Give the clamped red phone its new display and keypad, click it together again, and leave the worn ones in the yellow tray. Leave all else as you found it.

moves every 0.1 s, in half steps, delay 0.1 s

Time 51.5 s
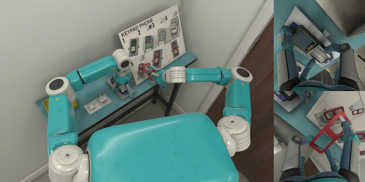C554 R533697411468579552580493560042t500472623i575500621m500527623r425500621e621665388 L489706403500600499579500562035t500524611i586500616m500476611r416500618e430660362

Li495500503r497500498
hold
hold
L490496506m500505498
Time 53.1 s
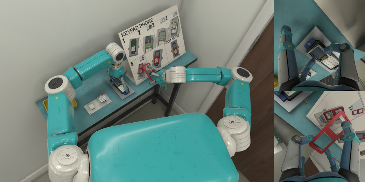C554 R533697411468579552580493560042t500472623i575500621m500527623r425500621e621665388 L482706413500600500578500562035t500524611i588500616m500476612r413500616e430658362

hold
L502496499i500500499
Li501500499
L502496499499500503500i500500499
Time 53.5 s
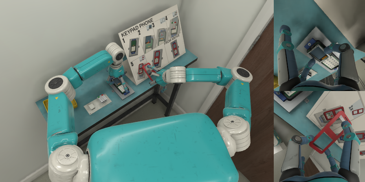C554 R533697411468579552580493560042t500472623i575500621m500527623r425500621e621665388 L482706413500600500578501562035t500524611i588500615m500476612r411500614e430658362

L502498499496500506500i499500500r498500498
L504500499496500506500
L502502499
L499502498
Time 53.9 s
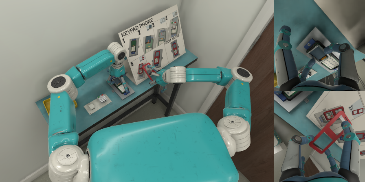C554 R533697411468579552580493560042t500472623i575500621m500527623r425500621e621665388 L482707413496600497578505562035t500524611i587500615m500476612r412500615e432658363

L499500496
L499498496501500497500i501500500m500504498
L499498496504500494500
L499498496504500494500
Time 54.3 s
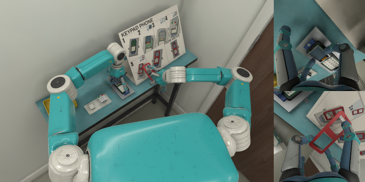C554 R533697411468579552580493560042t500472623i575500621m500527623r425500621e621665388 L482707413498600498578502562034t500524611i588500615m500476611r412500616e431658362

L499498498503500497500
hold
hold
Lt500498499m500502499r497500498
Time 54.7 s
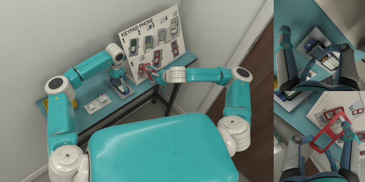C554 R533697411468579552580493560042t500472623i575500621m500527623r425500621e621665388 L481708413500600500578500562034t500524611i588500615m500477611r412500616e430659362

L502498499t500499500m500501500r499500499
Rt500518493m500476489 Lt500501500m500499500r499500500
Lt500503500m500498500
Lt500504500m500497500r501500501
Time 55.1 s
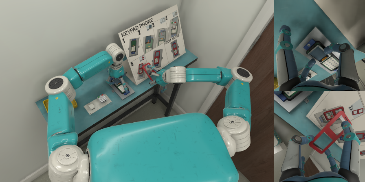C554 R533697411468579552580493560042t500472623i575500621m500528623r425500621e621665388 L482708413500600500578500562036t500525611i588500615m500476611r411500615e430659362

L499498498t500502500
Li503500498m500498500r497500498
Li505500496r495500496
Li506500495r493500494
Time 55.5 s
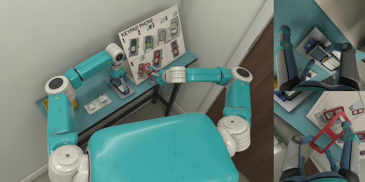C554 R533697411468579552580493560042t500472623i575500621m500528623r425500621e621665388 L482708413500600500578500562040t500527611i590500613m500473611r411500615e430659362

L501490497i505500496r494500495
L501486497t500495500i504500497m500504500r494500495
L500488500t500497499i502500499m500504498
Lt500491495i497500503m500513493r499500499
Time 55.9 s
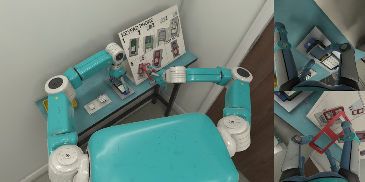C554 R533697411468579552580493560042t500472623i575500621m500528623r425500621e621665388 L482706413500600500578500562035t500524611i596500609m500476611r405500610e430658362

Lt500499499i500500499m500503499r499500499
Lt500494498i499500501m500509496r501500501
Lt500502503i502500498m500496504r498500498
L501498497t500499500i501500499m500503500r501500500
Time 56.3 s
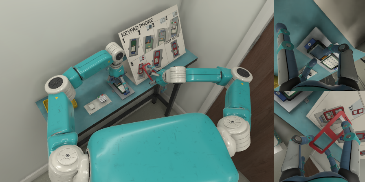C554 R533697411468579552580493560042t500472623i575500621m500528623r425500621e621665388 L482706413500600500578500562023t500519609i594500611m500483608r405500609e430658362

L501504497t500503502i503500497m500495503r499500499
L501510497m500496502r497500497
L499510498r497500497
L499510498r497500497
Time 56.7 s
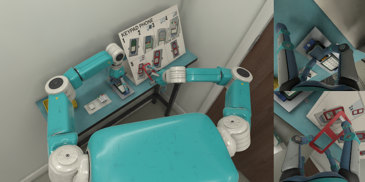C554 R533696411468579552580493560042t500472623i575500621m500528623r425500621e621665388 L482708413500600500578500562028t500521610i594500611m500480610r406500611e430659362

L499514498i502500498r497500497
L499516498t500502502m500497502
Lm500497503
hold
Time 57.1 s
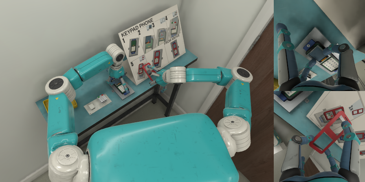C554 R533696411468579552580493560042t500472623i575500621m500528623r425500621e621665388 L482708413500600500578500562028t500521609i593500611m500479609r407500611e430659362

Lt500503504m500497504
Li502500498m500496504
L499512498t500506504m500494505
L499502498m500493505
L499490496t500507504i502500498m500492505
L499480496t500507504
L494472491t500504501i502500498m500492503
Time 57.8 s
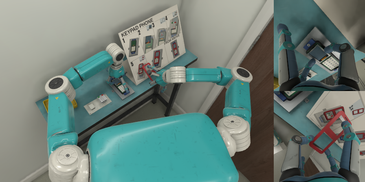C554 R533697412468579552580493560042t500472623i575500621m500528623r425500621e621665388 L482706413500600499578500562040t500527613i592500612m500473613r406500611e430658362

L488476481t500500498i502500498m500499499
L480486467t500498498i502500498m500502498
L471492454m500503497
L462496442t500499499
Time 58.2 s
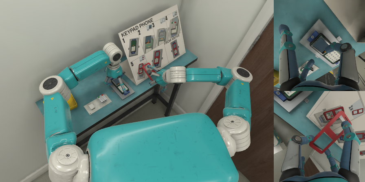C554 R533697412468579552580493560042t500472623i575500621m500528623r425500621e621665388 L477703406500600500578500562041t500527612i590500614m500473612r406500611e423657359

L456500433i504500497
L455502430
L459502435
L467500444498502501500i503500497
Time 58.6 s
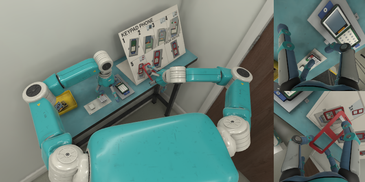C554 R533696411468579552580493560042t500472623i575500621m500528623r425500621e621665388 L468704393500600500578500562039t500526611i593500611m500474611r406500611e409659351

L475500458i503500497
L481500469i503500497
L491500482
hold
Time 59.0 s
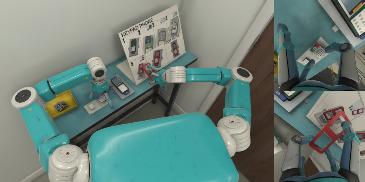C554 R533696411468579552580493560042t500472623i575500621m500528623r425500621e621665388 L464704386500600499579501561039t500526611i593500611m500474611r406500611e403659347

hold
hold
hold
L499506498
L499514498
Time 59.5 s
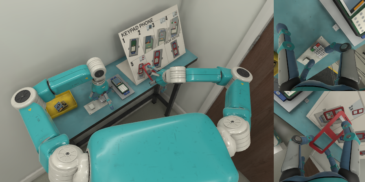C554 R533697411468579552580493560042t500472623i575500621m500528623r425500621e621665388 L464705386500600499579501561039t500526611i593500611m500474611r406500611e403660347

L499520498
L499522498
L501518497
L501512497
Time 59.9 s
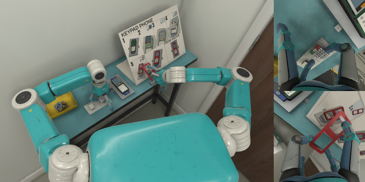C554 R533697411468579552580493560042t500472623i575500621m500528623r425500621e621665388 L464709386500600499579501561039t500526611i593500611m500474611r406500611e403662346

hold
hold
Rt500518492m500476490
hold
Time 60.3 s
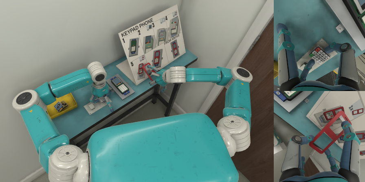C554 R533697411468579552580493560042t500472623i575500621m500528623r425500621e621665388 L464711386500600499579501561039t500526611i593500611m500474611r406500611e403663346

Lt500496500i503500497m500504500r498500498
Lt500495500m500505500
Lm500505500
Lt500497500m500505500r497500497
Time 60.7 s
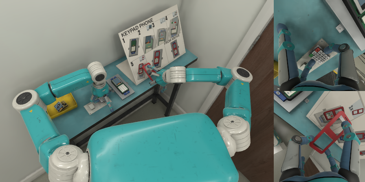C554 R533697411468579552580493560042t500473622i575500621m500528623r425500621e621665388 L464711386500600499579501561033t500523611i593500612m500477611r407500611e403663346

Lt500500499m500503499
Lt500498498i501500499m500506497r499500499
Li498500501m500506496r502500502
L500492500t500496498i497500503m500506497r503500503
L500486500t500495498i497500502r504500503
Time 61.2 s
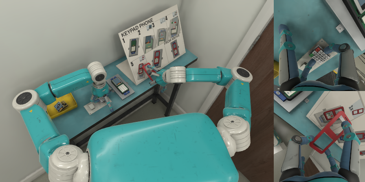C554 R533697411468579552580493560042t500473622i575500621m500528623r425500621e621665388 L464710386500600499579501561033t500524611i589500615m500478611r409500613e403662346

L502482499
L501480497i498500501r503500502
L501478497i496500503r503500502
L499480498i495500503r503500502
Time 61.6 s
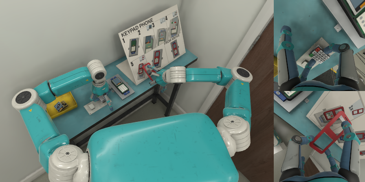C554 R533697411468579552580493560042t500473622i575500621m500528623r425500621e621665388 L464707386500600499579501561032t500523611i587500616m500477611r413500616e403660347

L499486498
Li499500500r503500501
Li498500501r502500501
Li497500501r503500501
L503498501t500496498r504500502
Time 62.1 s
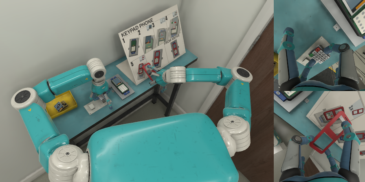C554 R533697411468579552580493560042t500473622i575500621m500528623r425500621e621665388 L464705386500600499579501561032t500523611i582500619m500477611r417500618e403660347

L516496509t500497498i499500500m500505497r502500501
L531494518i502500499m500504498r499500500
L545492527i504500498r497500498
L556494534t500498499i505500498r496500498
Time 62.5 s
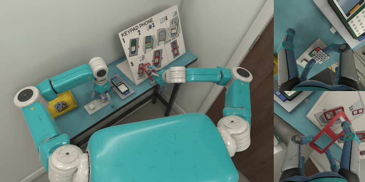C554 R533697411468579552580493560042t500473622i575500621m500528623r425500621e621665388 L468705389500600499579501561033t500523611i581500619m500477611r418500619e409660351

L566496541i505500497r496500498
L569500544502498499500m500503499r496500498
L563504540i503500498r498500498
L553506531r497500498
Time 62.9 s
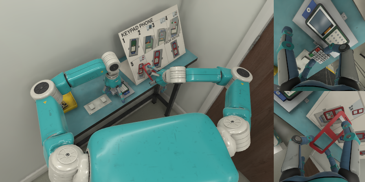C554 R533697412469579552580493560042t500473622i575500621m500528623r425500621e621665388 L482705398500600499578501562033t500523611i586500616m500477611r413500616e423659359

L539504523r498500498
L528502517i501500499
L514500507i501500499r499500499
hold
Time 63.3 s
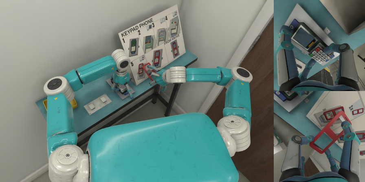C554 R533697411468579552580493560042t500473622i575500621m500528623r425500621e621665388 L490707402500600499578501562033t500523611i588500615m500477612r412500615e430659362

hold
L499502498
L502506499
L501506497
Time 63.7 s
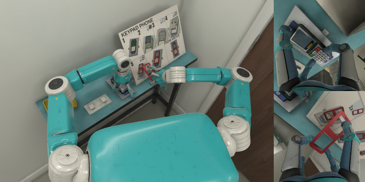C554 R533697411468579552580493560042t500473622i575500621m500528623r425500621e621665388 L490707402500600500578500562033t500523611i589500614m500477612r410500614e430660362

L501504497
L499502498
hold
hold
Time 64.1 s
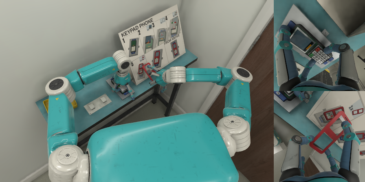C554 R533696411468579552580493560042t500473622i575500621m500528623r425500621e621665388 L490708402500600500578500562033t500523611i589500614m500477611r410500614e430660362

Lt500499500m500501500
Lt500500501m500501500
Lt500502500m500498500
Lt500503500m500497500
Lt500503500
hold
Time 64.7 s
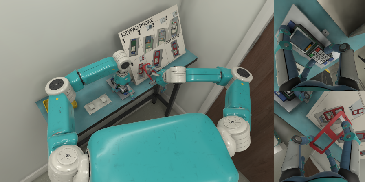C554 R533697411468579552580493560042t500473622i575500621m500528623r425500621e621665388 L490709402500600500578500562034t500525611i589500614m500477611r410500614e430660362

Lt500502500m500497500
hold
L499490498m500498501
L499476498m500498501e500496500
L491464495503500501500t500506502i503500498m500491504r498500498
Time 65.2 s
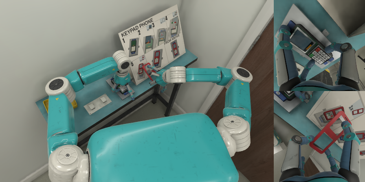C554 R533697411468579552580493560042t500473622i575500621m500528623r425500621e621664388 L489708402500600500578500562040t500527611i589500614m500473611r410500614e430660362

L480460487507500502500t500509506i505500496m500490506r496500497
R496498491498500501500 L462456481513500501500i505500496r495500496
R487498477495500498500 L447450476518500502500t500504503i504500497r496500497
R474500463491500495500 L436444469520500503500i503500498r497500498
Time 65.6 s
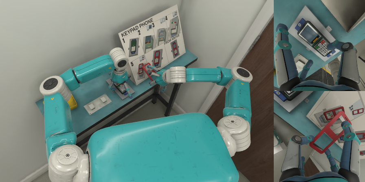C554 R532697410468580551580493560042t500473622i575500621m500528623r425500621e619665388 L484699400499600507578496562058t500536617i594500611m500464617r406500611e420656359

R465502449488500492500 L428440464522500502500
R462502442486500491500 L423438464525500503500
R460500443486500491500 L422438462525500503500
R460502449486500493500 L423438464522500502500r499500499
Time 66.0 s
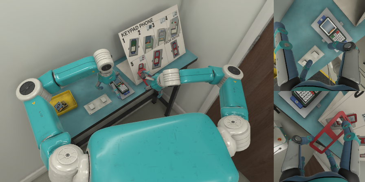C554 R525698400473586544580494560042t500473622i575500621m500528623r425500621e606665392 L468687393497597525579487560059t500536617i596500609m500464617r405500609e403649348

R460502458487500494500 L425440463522500502500
R460500469489500494500 L431446467520500503500
R460500479490500496500 L441452472519500503500t500501501
R457500489490500496500 L453462478514500503500
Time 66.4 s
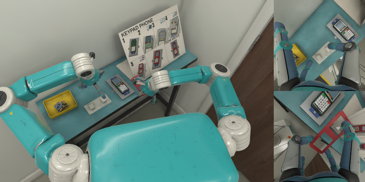C554 R516699392478591536579496561042t500473622i575500621m500528623r425500621e594665394 L452675387496592540579478558059t500536617i596500609m500464617r405500610e390644333

R454500499490500496500 L465472482512500502500
R452500508491498493500 L478482487
R450500520489498494500 L491490495
R446500528487500494500 L499496498500500500500
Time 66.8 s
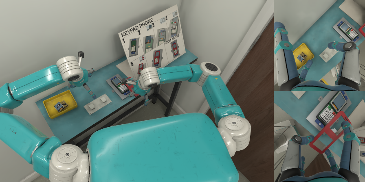C554 R506699392482594528579497561042t500473622i575500621m500528623r425500621e583664394 L445670384495589546579475556060t500537618i596500609m500464617r405500610e386642326

R442500534487500494500
R446502532488500492500
R455506527489500494500
R469510519492500497500
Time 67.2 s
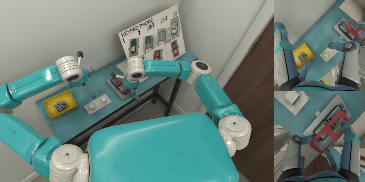C554 R495700399487597519579499561042t500473622i575500621m500528623r425500621e571662393 L445670384495589546579475556060t500537618i596500609m500464617r405500610e386642326

R484516509
R496514501
hold
R501500497
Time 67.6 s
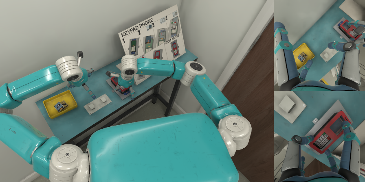C554 R492704401488598516579500561042t500473622i575500621m500528623r425500621e569663392 L446670384495589546579475556060t500537618i596500609m500464617r405500610e386642326

R499498498
hold
R501500497
R501502497503500501500
R500506500
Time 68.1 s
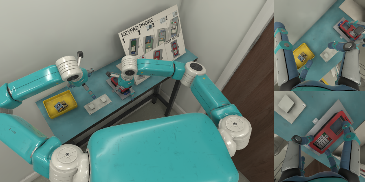C554 R492704401487598516579500561042t500473622i575500621m500528623r425500621e570663392 L446670384495589546579475556060t500537618i596500609m500464617r405500610e386642326

R500508500
R499506498
R501504497
R501502497
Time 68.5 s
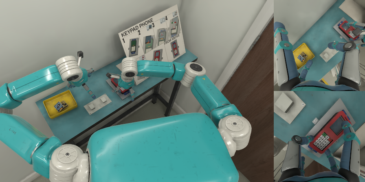C554 R492706401487598517579500561042t500473622i575500621m500528623r425500621e570664392 L446670384495589546579475556060t500537618i596500609m500464617r405500610e386642326

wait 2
Rt500513495m500480492
Rt500504499m500493498
R500498500t500499500m500501500
Rt500498500m500502500
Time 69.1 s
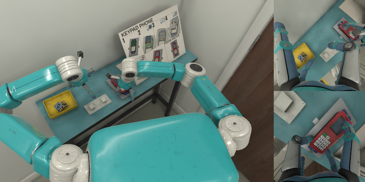C554 R492707401487598517579500561043t500472623i575500621m500529623r425500621e570664392 L446670384495589546579475556060t500537618i596500609m500464617r405500610e386642326

Rt500497500m500503500
Rt500496500m500504500
Rt500495500i509500495m500505500r491500495
Rt500497500i512500494r488500494
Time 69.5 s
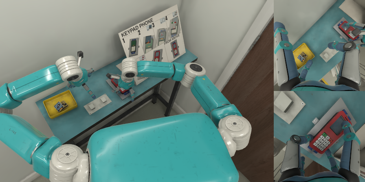C554 R492707401487598517579500561051t500468623i576500621m500533623r424500621e570664392 L446670384495589546579475556060t500537618i596500609m500464617r405500610e386642326

Rt500498500i515500491m500502500r485500491
hold
R499494498i508500494r492500494
R496484501i506500496r494500496
